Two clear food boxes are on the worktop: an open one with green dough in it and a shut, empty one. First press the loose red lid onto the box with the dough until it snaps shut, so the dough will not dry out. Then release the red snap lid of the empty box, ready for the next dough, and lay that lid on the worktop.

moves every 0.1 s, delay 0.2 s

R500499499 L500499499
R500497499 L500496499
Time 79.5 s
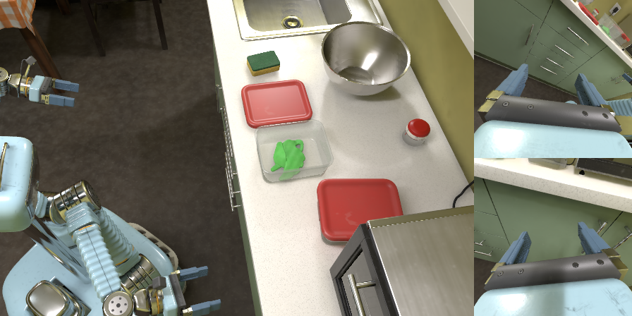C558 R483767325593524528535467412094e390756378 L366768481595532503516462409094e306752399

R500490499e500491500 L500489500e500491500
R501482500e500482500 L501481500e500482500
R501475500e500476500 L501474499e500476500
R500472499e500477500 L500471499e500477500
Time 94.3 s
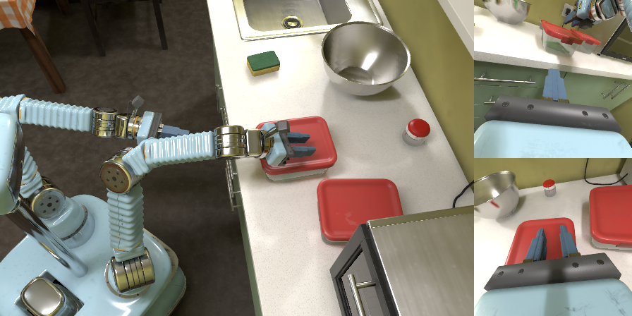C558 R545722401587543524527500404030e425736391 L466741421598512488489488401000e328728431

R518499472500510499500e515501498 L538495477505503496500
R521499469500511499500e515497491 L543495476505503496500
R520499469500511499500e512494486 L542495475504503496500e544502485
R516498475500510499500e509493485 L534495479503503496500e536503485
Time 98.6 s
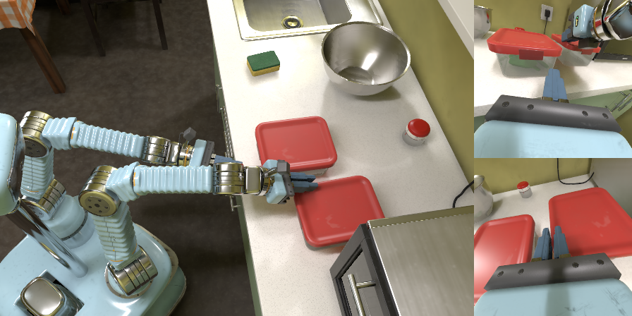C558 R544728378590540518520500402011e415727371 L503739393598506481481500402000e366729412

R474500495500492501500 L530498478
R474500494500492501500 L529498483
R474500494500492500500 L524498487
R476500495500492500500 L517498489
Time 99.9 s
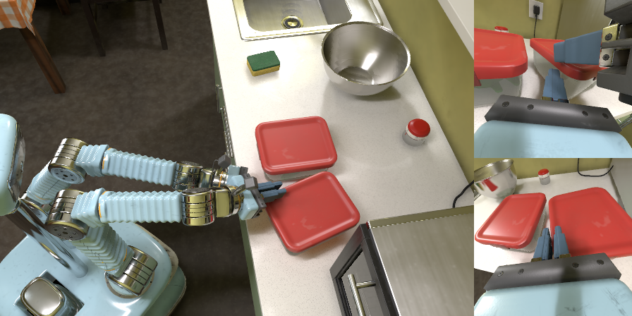C558 R525728374583540538541500409011e400727356 L523739375598505481481500402000e387740401

R498497502
R498497502501500501500 L500500497
R497496502 L500501496
R497496503502500501500 L500502496
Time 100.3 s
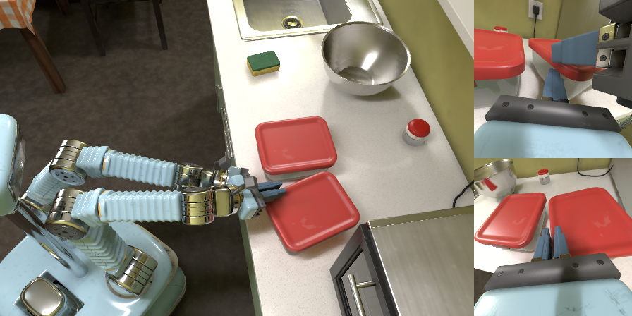C558 R525728374583541537541500409011e400727357 L524739375598505481481500402000e387740400

R497495503 L500503496
R497494503 L500504496
R497493503503499501500
L500505495
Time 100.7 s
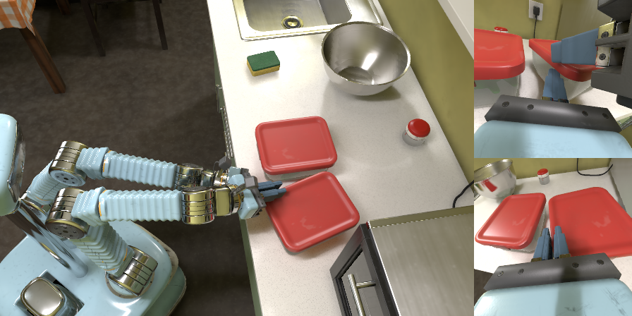C558 R525728374583541537540501408011e400727357 L524739375598504482482499402000e387740399

R496493504 L500506495
R496493504503499500500
hold
R497492503
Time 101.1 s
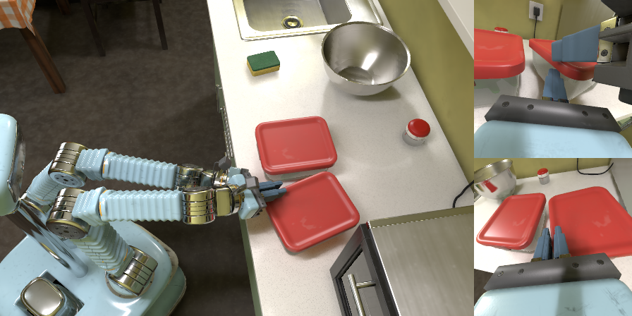C558 R525728374583542538540502409011e400727357 L524739375598504482482499402000e387740398

hold
hold
hold
R496493505 L500505495
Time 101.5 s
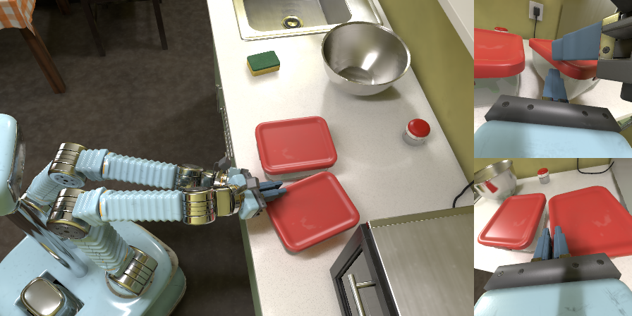C558 R525727374583542538540503409011e401727357 L524739375598504482482499402000e387740398

L500506494
R496492505502499500500
R496491505503499500500 L501506493
hold
hold
